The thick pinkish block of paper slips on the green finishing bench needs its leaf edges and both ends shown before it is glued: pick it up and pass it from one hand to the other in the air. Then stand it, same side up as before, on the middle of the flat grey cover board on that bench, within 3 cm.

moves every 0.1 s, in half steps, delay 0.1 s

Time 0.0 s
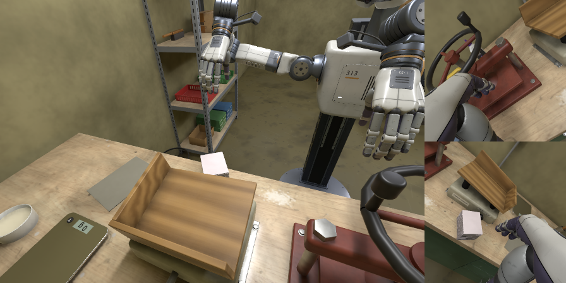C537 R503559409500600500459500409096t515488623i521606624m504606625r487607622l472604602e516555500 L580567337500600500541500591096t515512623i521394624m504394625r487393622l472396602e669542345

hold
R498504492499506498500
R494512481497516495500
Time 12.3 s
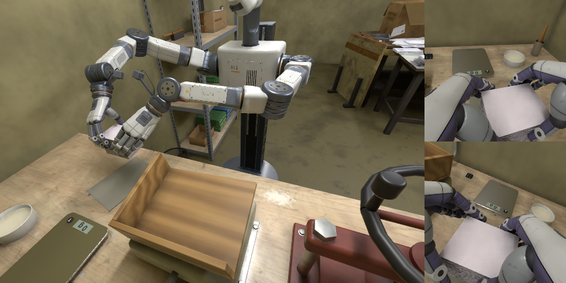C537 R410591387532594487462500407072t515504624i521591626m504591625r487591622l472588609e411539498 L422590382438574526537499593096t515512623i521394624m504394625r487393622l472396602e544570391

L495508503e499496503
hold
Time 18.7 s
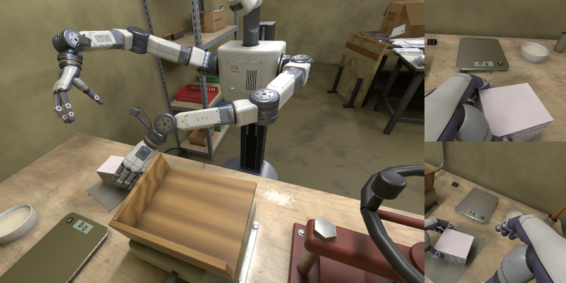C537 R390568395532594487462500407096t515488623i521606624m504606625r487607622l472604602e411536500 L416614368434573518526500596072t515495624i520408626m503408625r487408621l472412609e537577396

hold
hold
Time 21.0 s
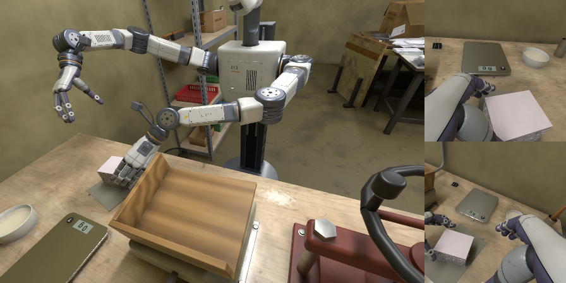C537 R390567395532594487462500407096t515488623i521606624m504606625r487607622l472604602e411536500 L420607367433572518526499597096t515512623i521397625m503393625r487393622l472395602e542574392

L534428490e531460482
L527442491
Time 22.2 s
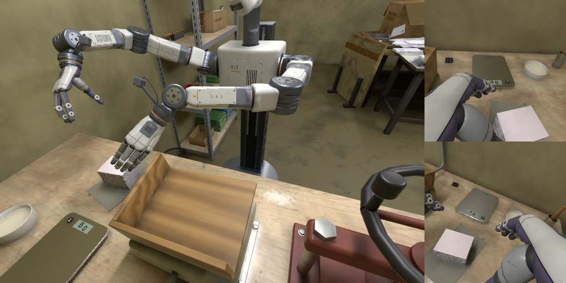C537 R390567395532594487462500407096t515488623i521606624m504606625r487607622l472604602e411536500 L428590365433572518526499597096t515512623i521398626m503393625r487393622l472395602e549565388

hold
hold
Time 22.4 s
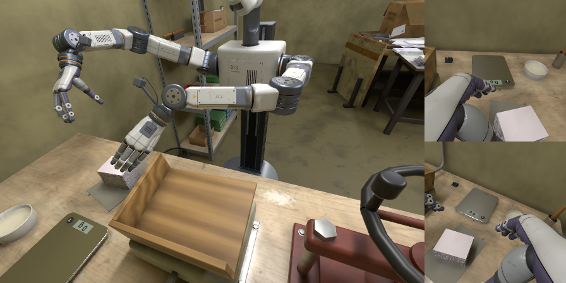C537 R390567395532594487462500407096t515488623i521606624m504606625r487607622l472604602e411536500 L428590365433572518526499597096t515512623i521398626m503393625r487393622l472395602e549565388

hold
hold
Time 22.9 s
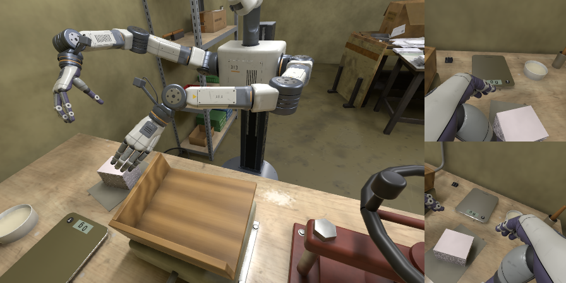C537 R390567395532594487462500407096t515488623i521606624m504606625r487607622l472604602e411536500 L428590365433572518526499597096t515512623i521398626m503393625r487393622l472395602e549565388

done
